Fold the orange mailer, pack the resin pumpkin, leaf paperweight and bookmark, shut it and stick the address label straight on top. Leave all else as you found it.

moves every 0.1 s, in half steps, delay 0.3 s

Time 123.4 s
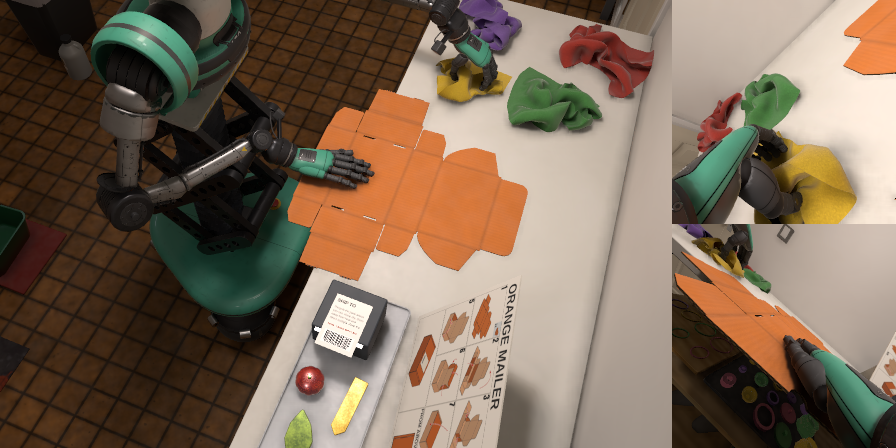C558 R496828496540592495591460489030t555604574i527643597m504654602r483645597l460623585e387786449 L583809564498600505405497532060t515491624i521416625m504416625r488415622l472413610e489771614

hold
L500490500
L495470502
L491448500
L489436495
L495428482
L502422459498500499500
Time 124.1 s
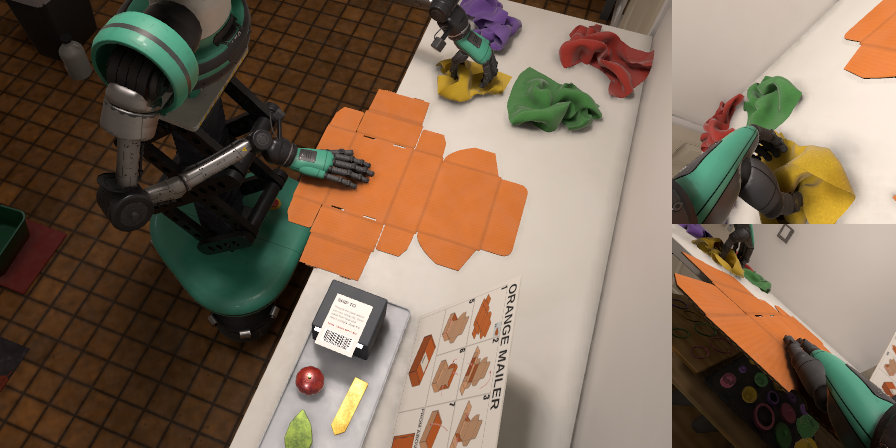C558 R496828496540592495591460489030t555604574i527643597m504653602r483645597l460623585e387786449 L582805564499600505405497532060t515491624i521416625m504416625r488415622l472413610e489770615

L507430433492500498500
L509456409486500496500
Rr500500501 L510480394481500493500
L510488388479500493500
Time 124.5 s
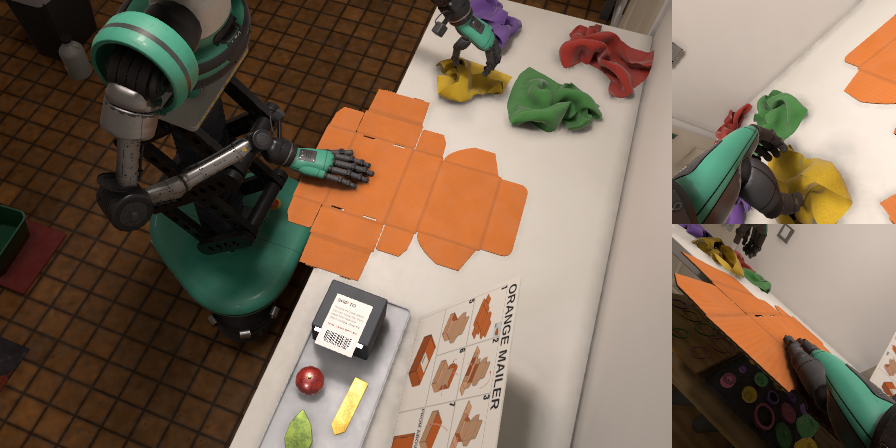C558 R496828496540592495591460489030t555604574i527643597m504654602r483645597l460623585e387786449 L581791559499600504405498532060t515491624i521416625m504416625r488415622l472413610e492767614

L510488388479498493500
Rr500497503 L510488388479498493500
Rr500496504 L510490408481500493500
Rr500497503 L506496450
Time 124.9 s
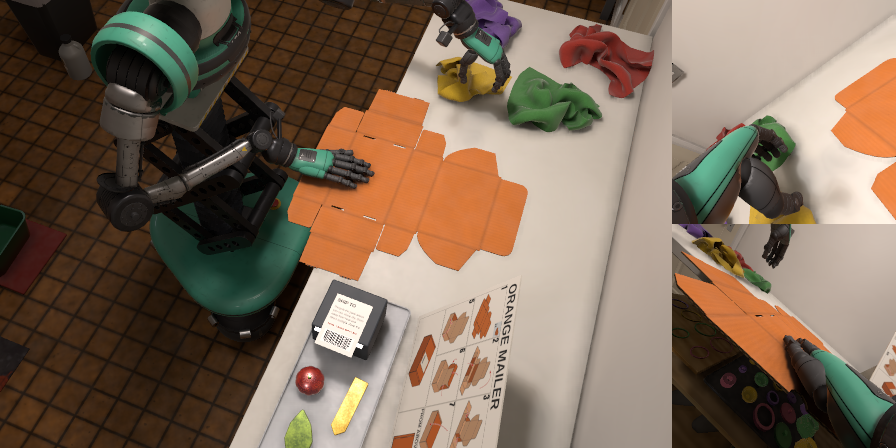C558 R496828496540592495591460489030t555604574i527643597m504654602r483645597l460623585e387786449 L583785537503600491405506532060t515491624i521416625m504416625r488415622l472413610e497769602

Rr500501499 L502498486
Rr500500499
Rm500494505r500501499
Lt515511500i500513500m500511500r500512500l498504501
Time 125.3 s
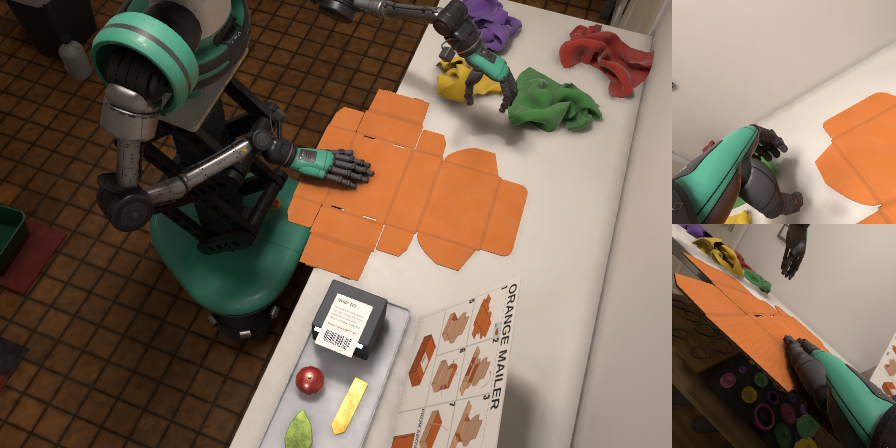C558 R496828496540592495591460489030t555604574i527643597m504653602r483644598l460623585e387786449 L585784521506598481406512531060t515491624i521416625m504416625r488415622l472413610e499769591

Rr500499501 Lt515515501i502507502m499508503r497508502l498515502
Rm500495505r500499501 Lt514521497i502516498m500515496r498516497l498515502
Rm500496505 Lt514524491i500516497m500515495r500515496l500515501
Lt513524488i499516497m501515495r502515496l502515499
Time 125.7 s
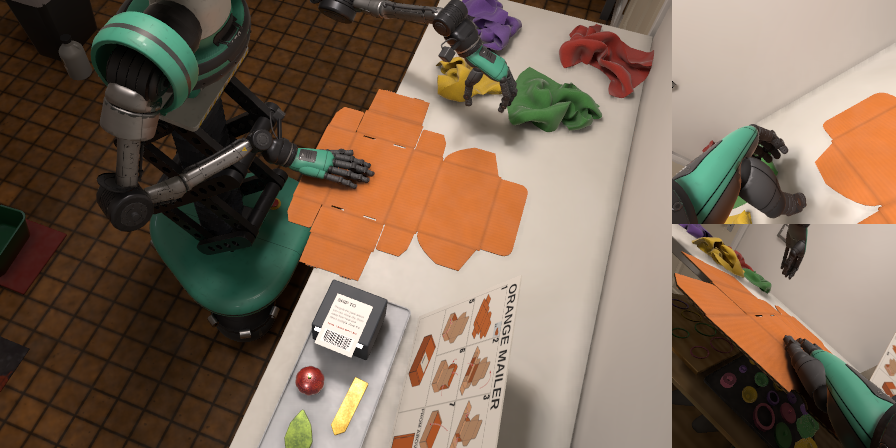C558 R496828496540592495591460489030t555604574i527644597m504653601r483646597l460623585e387786449 L585784521507598481406512531060t523497625i521423626m504422626r487422622l471416610e499770591

Lt511517490i499515495m501514493r502514494l503514498
Rm500493507 Lt513508492i499515494m501514493r502514494l504513497
Rm500494507 Lt515506491i499514493m501513492r502513493l504511496
Rm500494507 Lt516503492i498513492m501512491r501512492l504509496
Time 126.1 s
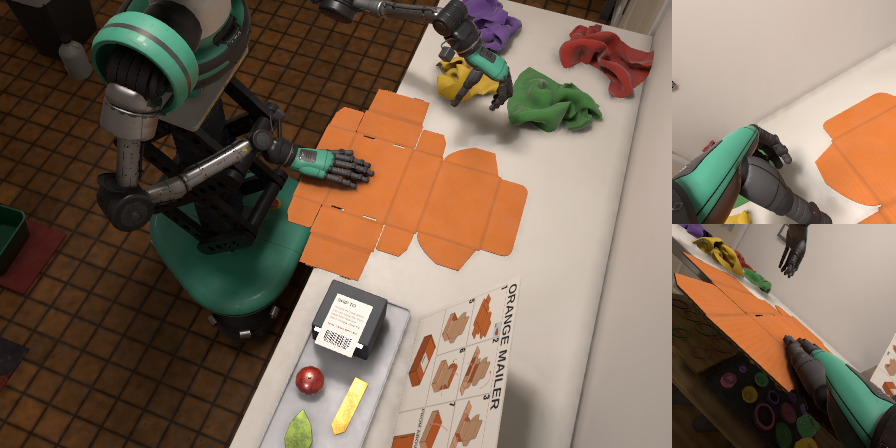C558 R496828496540592495591460489030t555604574i527644596m504654601r483646597l460623585e387786448 L585784522507598481406512531068t541524617i522441623m504439621r487439618l471437611e499770592

Rm500494507 Lt515501493i499510493m500511491r501512491l503506497
Lt513499493i499507494m500508493r502510492l502504497
Ri500498503 Lt515500490i499504495l502503497
Lt513501490i500502496
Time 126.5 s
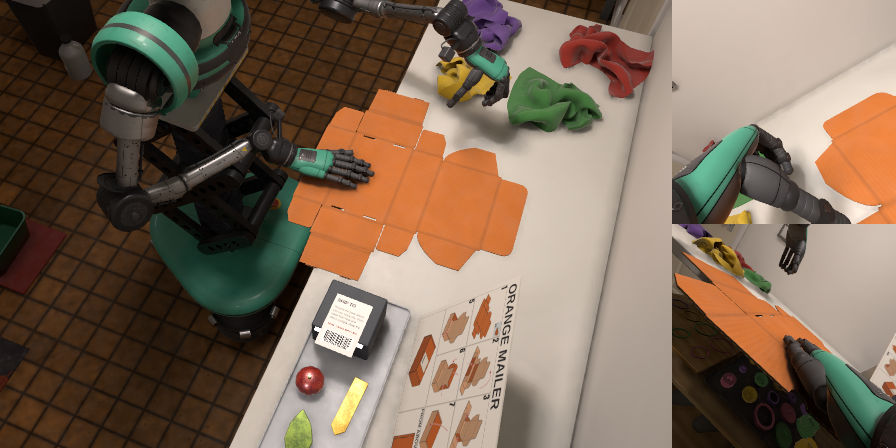C558 R496828496540592495591460489030t555604574i527644597m504654602r483646597l460623585e387786448 L585784522507598481406512531055t560528608i521459614m505457610r488456608l476451606e499770592

L509506485496500498500i500501498l502502497
Ri500497503 L527514451491498496500t509498494l502502497
Ri500496504 L541522422487498494500t510498493l502502497
Ri500497503 L547524409485498495500t510497492l502503496
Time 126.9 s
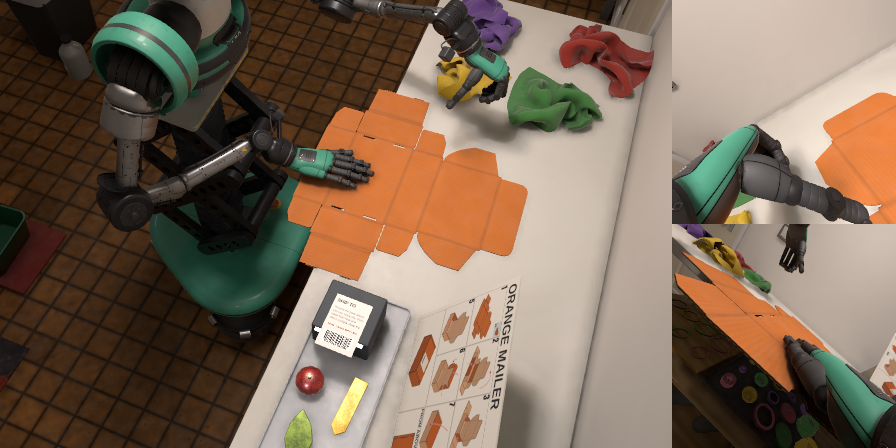C558 R496828496540592495591460489030t555604574i527644597m504653602r483645597l460623585e387786449 L585784521507598481406512531048t578527597i520465607m505463605r490464602l477456603e499770592

R499506497i500498502m500494506 L547532418487498494500t511498489
R499500497501502503500 L547548438489500495500t510500487l502502496
R501496498502502501500e505498494 L538550460t509498490l502502496
R501492498i500499501 L522532481t507497492
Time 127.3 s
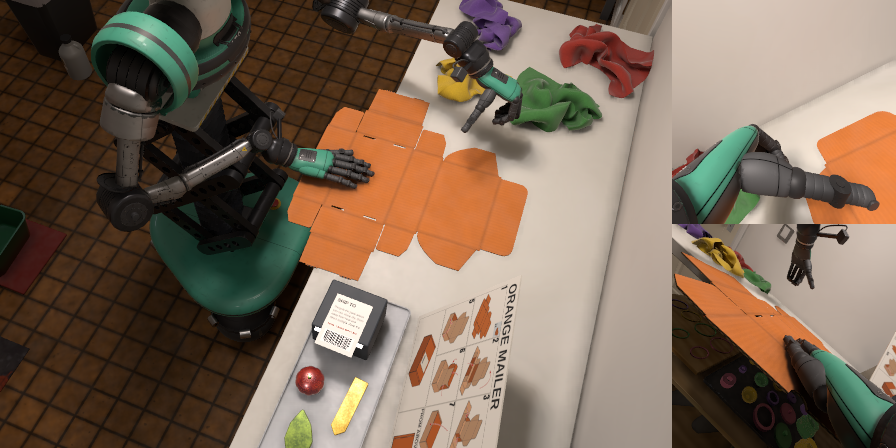C558 R496828496540592495591460489030t555604574i527643597m504653602r483645597l460623585e387786449 L593788506509596472406517528042t590521590i520465607m505463605r491465602l479459599e501768581

R504494497500500496500 L505508494499498497500
R506504496495500487500i500501498m499497503
R508512497492500479500i500502498 Ll501500499
R508516497493500477500m499500499
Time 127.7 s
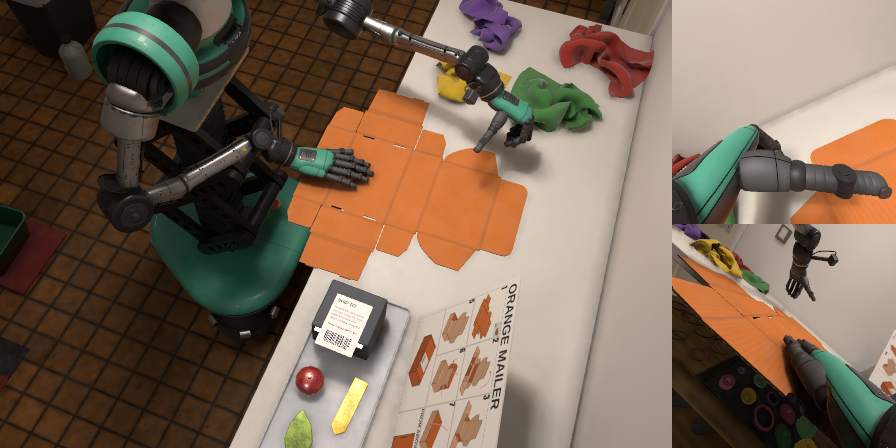C558 R497826495541591495590459488027t555604574i527642599m505650606r483645597l460623585e388786448 L600796499511595469406520528039t602518577i520465607m505463605r491465602l480461595e503763571

R511516496494500475500m500504496
R511516496494500475500t499501500m500505495
R511518496492500474500
R511518496491500476500t500501500m500502498
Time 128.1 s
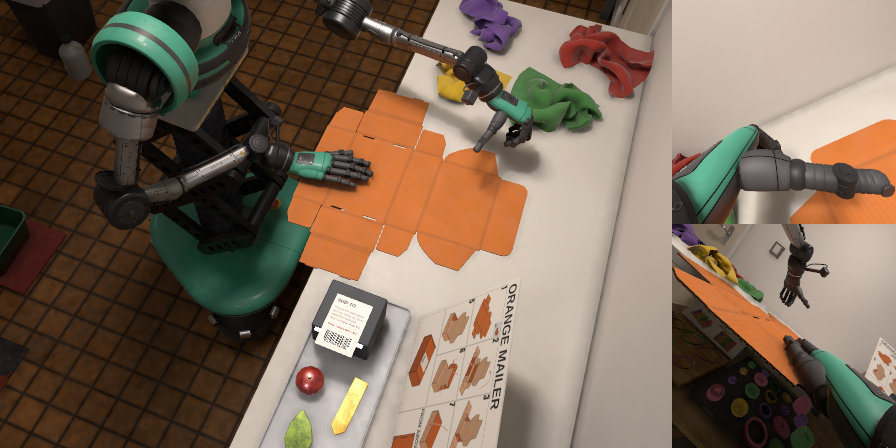C558 R499829495553584491584446491027t555604574i527644597m504648607r483645597l460623585e385786450 L599796499512594469406520527039t603518576i520465607m505463605r491465602l479462593e503764571

R508514497494500480500 L500510500
R504506500t501500500 L497532501
L489546504
L479542508
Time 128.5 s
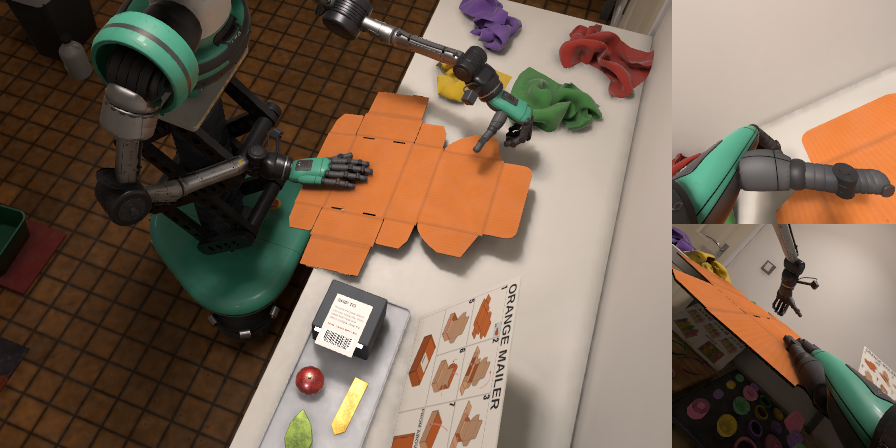C558 R501832494567573487573432494029t556604574i527644597m504653602r483645597l460623585e385787453 L599796499512594469406520527039t603518575i520465607m505463605r491465602l479462593e503764571

Rt499500500 L468528512
Rt498501500 L456518515
Rt499500500 L458508514e478530538
L476502509
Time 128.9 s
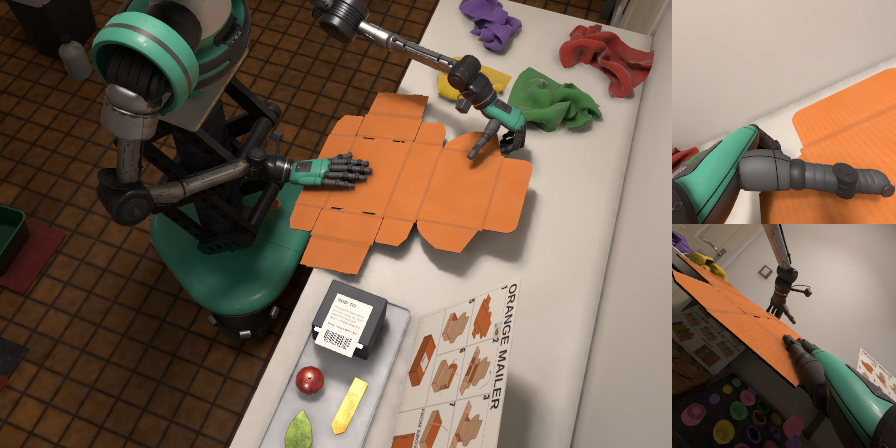C558 R502832494569571487571430494030t557604574i527644597m504654602r483645597l460623585e386788453 L597804500512594469406520527039t603518575i520465607m505463605r491465602l479462593e500767572

hold
Rt499500500
Rt498500500
R497498501500500504500
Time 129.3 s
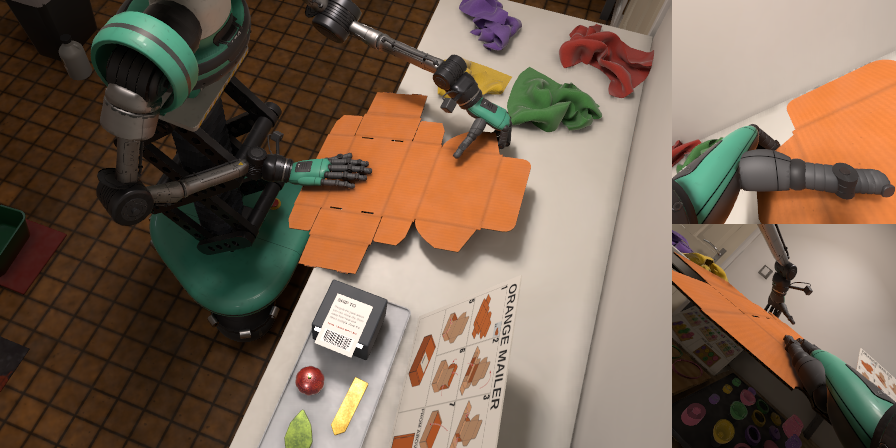C558 R502832494569571487571430494030t556604574i527644597m504654602r483645597l460623585e386788453 L590806502512594469406521527039t603518575i520465607m505463605r491465602l479462593e496773578

R495492502505500518500
R489486504510500527500
R487482505511500529500t499501500
R487486505509500528500t500501500
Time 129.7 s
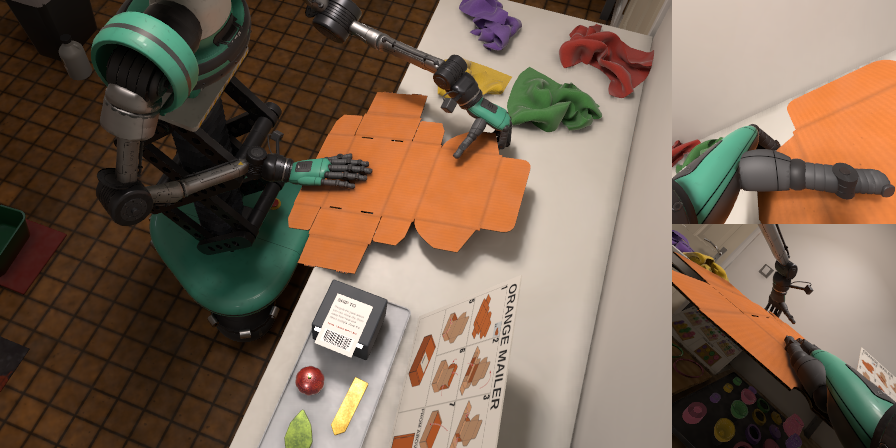C558 R501832494567573487573432494030t554604574i527644597m504654602r483645597l460623585e386788453 L590806502512594469406520527039t603518575i520465607m505463605r491465602l479462593e496773578

R489490504509500528500
R490498502506500525500t502500500
R490506502503500521500m501498503r500499501 Li499500500
R490514502504500520500m501497504e515500487
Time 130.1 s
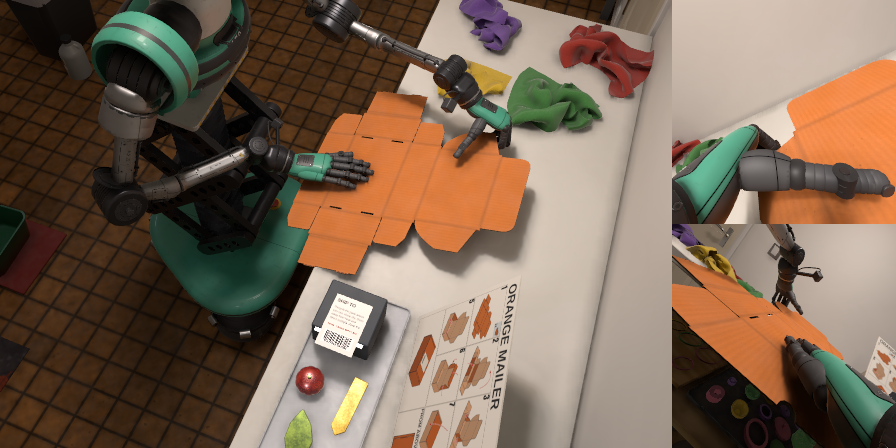C558 R498829495551585492585448490030t554605574i527644597m504655600r482646596l460623585e384787453 L590806502512594469406520527039t603518575i520465607m505463605r491465602l479462593e496773578

R490518502504500520500t501499500m501495505
R490520502502500519500m501494507r500496505
Rt500500501m501493508 Li501500499e512488517
Rt499500500i500496505m502492510r500495506 Le520480527
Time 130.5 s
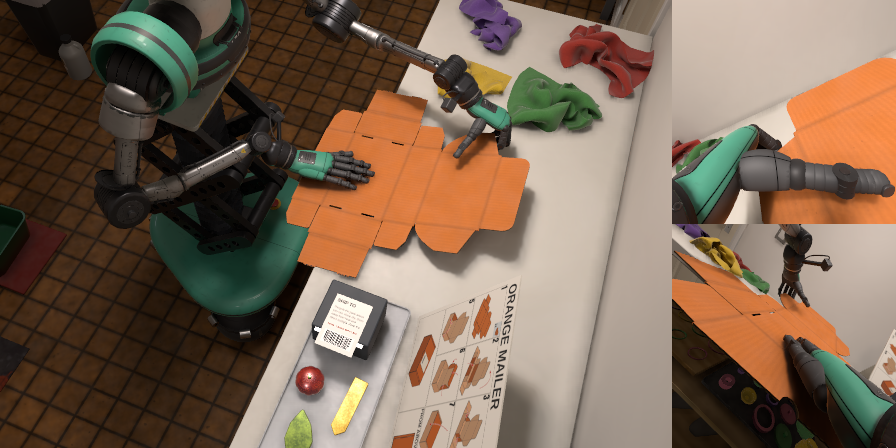C558 R496829495541591495590459488033t556604574i527646593m504657597r482648593l460624584e385786451 L590806502512594469406520527039t603518575i519465607m505463605r491465602l479462593e496773578

Ri501495506m502491511r500494507 Le523476531
Ri501494507m502490511r501493508l501498503 L498498499e520476527
Rt499500501i501493508m502491510r501493508l501497503 L489468504499502502500i500501500e515480534
Rt500500501i501493508m502490511r501493508l501498502 L476430509497504501500e508486539
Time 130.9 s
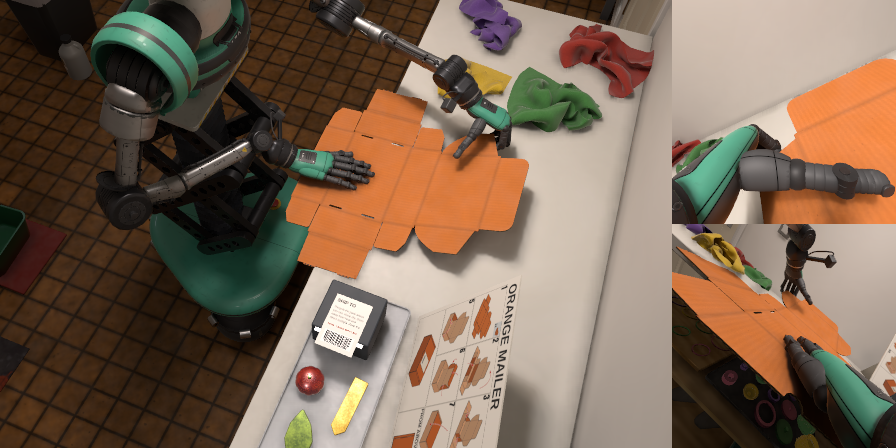C558 R496829495538592495592462488034t555604574i526647592m504658596r482649593l460624583e386786450 L590806502512594469406521527039t603518575i520464607m505463605r491465602l479462593e498771581

Ri501493508m502491510r501493508l500499501 L458410514497506501500i500502500e502492547
Ri501492508l500498502 L444412520
Ri500492509m502490511r501492509 L432424523498506499500i499503499
L424432526496506498500
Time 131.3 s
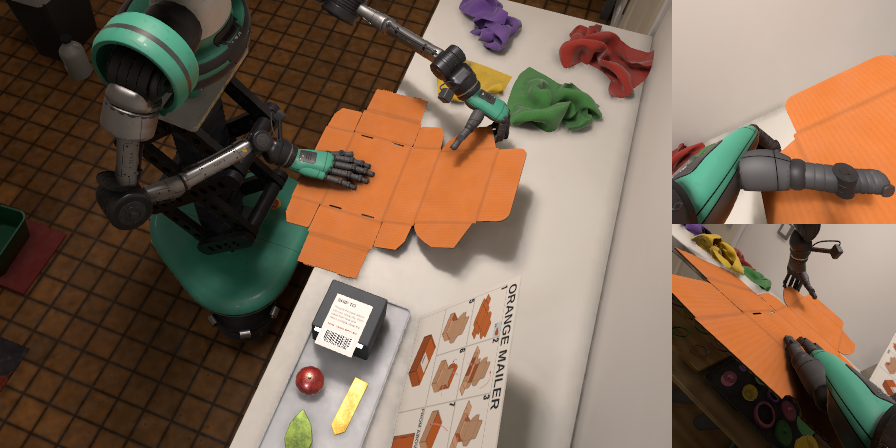C558 R496828495539592495591461488033t555604574i527646593m504657597r482648594l460623585e386787450 L587797503511594468406521528039t603518575i520464608m505463605r491465602l479462593e502767588

Rm502490512r501491510 L416442529493506497500i498504496
Ri500492509m502489512l501498503 L408452532489504495500i499503495
Ri500491510m502488513r501491510 L404466535487502490500i500501496
Rm502487513r501491510 L404478535485498484500i501500497
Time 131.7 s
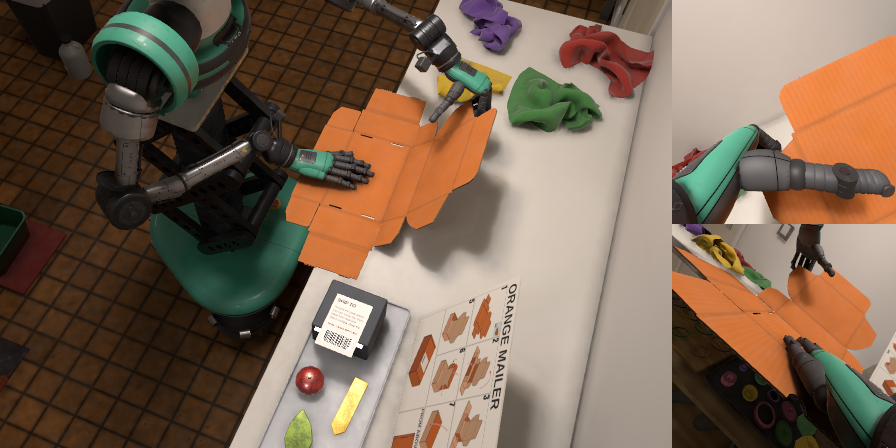C558 R496829495539592495591461488031t555604574i527645594m504656599r482647595l460623585e386786450 L573781508512593465408523531039t603518575i519465609m505463605r491465602l479462593e499767599

Ri500491510m502487513r500491510l500499501 L407492534483496479500i501499499e429514577
Rm502487513r500491510l500499501 L411502534483492475500i501499500e418516572
R493526501i500491509r500491509 L418510530483492470500i501500502
Ri500492508m502487513r501493508l500499500 L424518526484490468500i500502502
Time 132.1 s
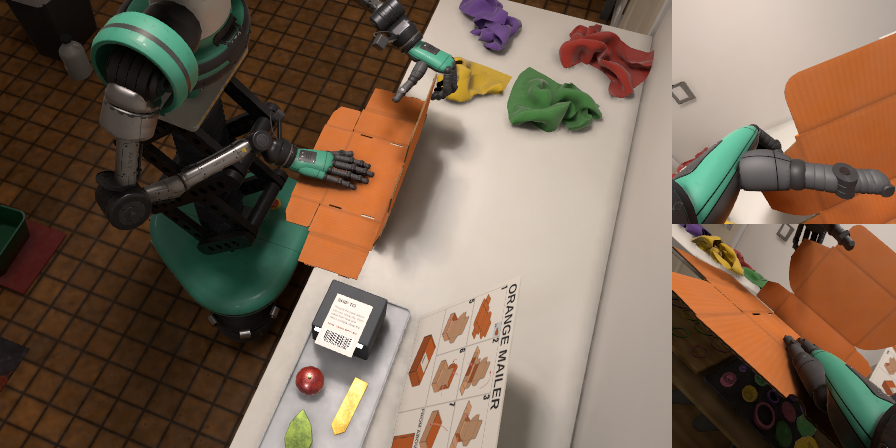C558 R496828495539592495591460488030t555604575i527644596m504655601r482645597l460622586e386786450 L553775515521588457411535528039t603518575i520465605m505463605r491465602l479462593e490770614

Rr501492508l501500500 L432526523484490468500i499504500
Ri500491508l500500499 L434534522485488471500i499505500
L437544521488488470500i499504499e363528505
Rm502487513r500492507l500501499 L439552522491490472500i499501498e358520493
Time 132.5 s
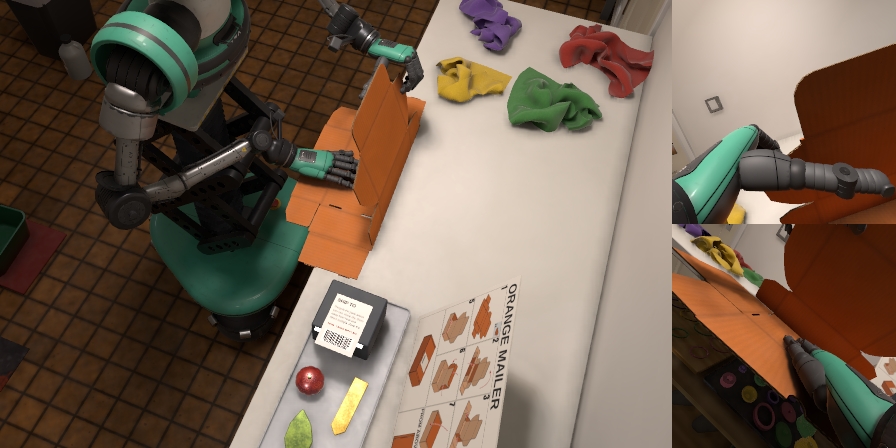C558 R496828495540592495591460488030t555604575i527644597m504654601r482645597l460621586e386786450 L537776521541575449419556517039t603518575i520464608m505463605r491465602l479462593e471774627

Ri500492509l500501500 L442562519497494474500i499498498e364510485
Rm502486513r501491508l500501500 L448568518500494476500i500494501e385500482
Ri500491510m502486513 L456570515503496479500i501493501
Ri500491509r501490509 L462568511504498482500i501497501r499500499
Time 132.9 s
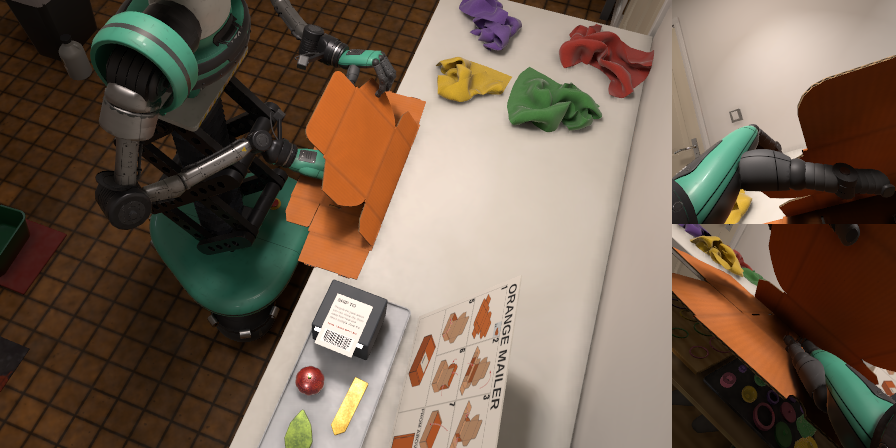C558 R496828495540592495591460488030t555604575i527643596m504654601r482645597l460622585e386786450 L525783526559561447431572506038t603518575i519467607m505463605r491465602l479462593e444780629

Rr501490509 L478550505501498487500i500501499r499500497l501499500
Rr501490510 L491526500i499507498m501501499r500500498
Li499507499m501502499r501500500
Rm502487513 L499508497i499507499
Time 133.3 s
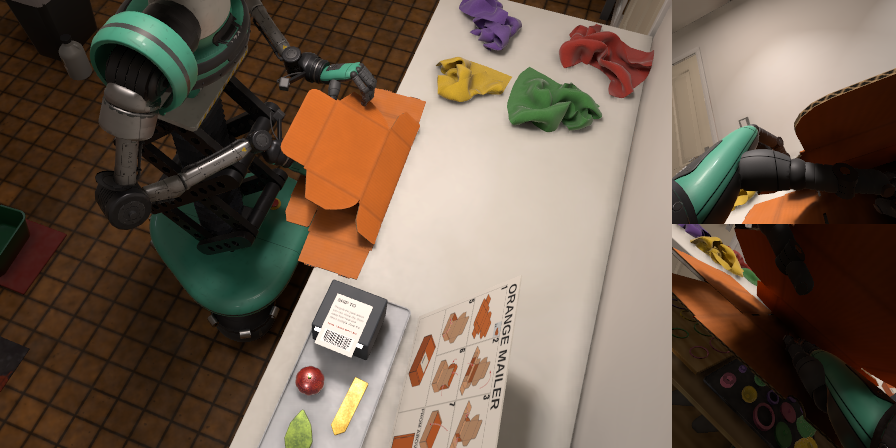C558 R496828495540592495591460488029t555604575i527643597m504653602r482644598l460623585e386786450 L517795529569552449443582506042t603518575i520460609m505462606r490464602l479462593e428778628

Rr501491509 Li500508496m499500500r500500501
Ri500492508 Lt499500501i501508493
Rr501492509 Lt499498503
Rm502487512 Lt500496504i501504495
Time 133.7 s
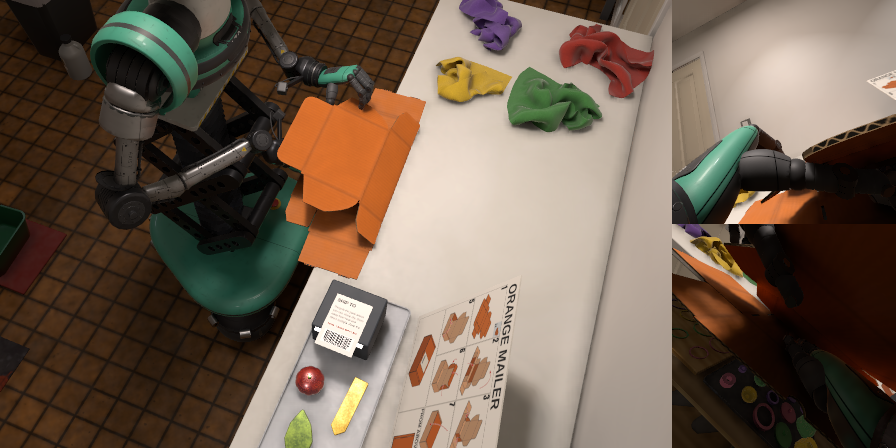C558 R496828495540592495591460488029t555604575i527643597m504653602r482644598l460623585e386786450 L516796529570550449444583505039t603518576i519464610m506463605r491464601l479462593e428778628

Ri500492507r501492508 Lt503493500i500501496
Rr501493507 L511492494501502507500t503494499i499498498
Ri500493507 L527466489502502514500t502500496i499497499e470516469
Ri500491509r501492508 L541444488500502520500t502504494i499498499e476524458
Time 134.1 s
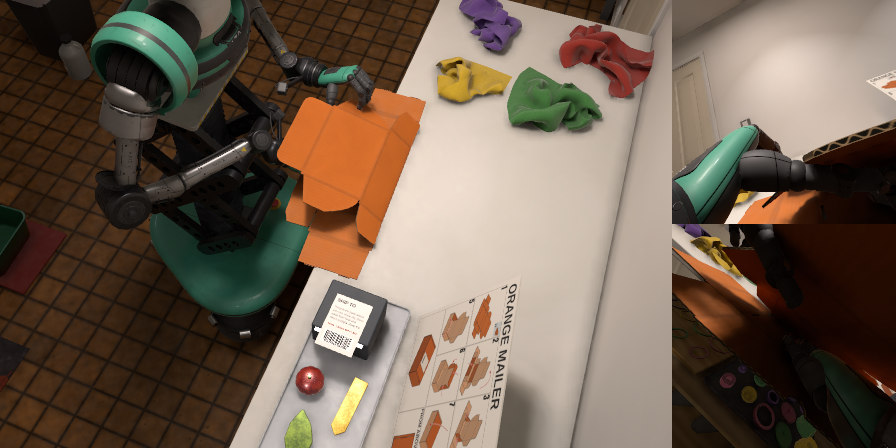C558 R496828495540591495591460488029t555604575i527643597m504653602r482644598l460623585e386786450 L516796529570550449444583505034t602514580i520466608m505463605r490464601l479462593e428778628

Ri500491509 L549436485499504522500t499507497i500499501m501500500e529522480
Ri500492509m502486513r500492508 L555440481501506522500t497506500i500501501e601512512
L545458484502506519500r500501500e606504519
L524482491i500502500e557500511
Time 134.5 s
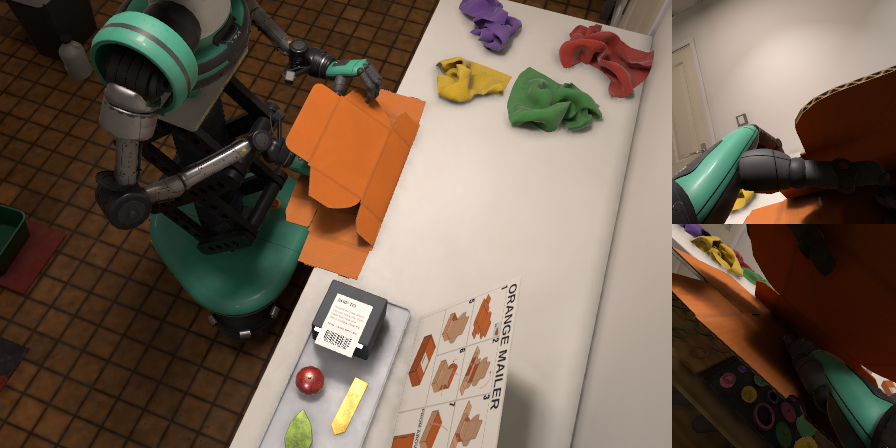C558 R496828495540592495591460488030t555604575i527643597m505654601r483645598l460623585e386786450 L521789527563557448436576506035t606514574i519463606m505463605r490464602l479462593e425781623

Ri500492508r500493507 Li500503500e514500502
Ri500493507 Li501503500
Li501503500
R502500501500500500500i500492508
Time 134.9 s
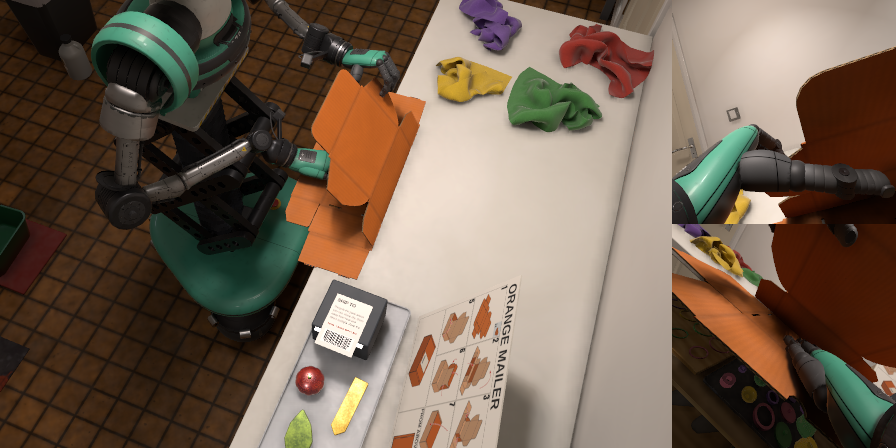C558 R496828495540591495591460488029t555604575i527643597m504653602r482644598l460623585e386787450 L528782524555564446429569509040t602519575i519464607m506463605r490465602l479462593e441782625

Ri500492508r501493507 Li500500498
Li499497499
R498510499i500496504m501490508r501496503 L500498500i500494501
Ri499497503m501491507r500497502 Li500494501
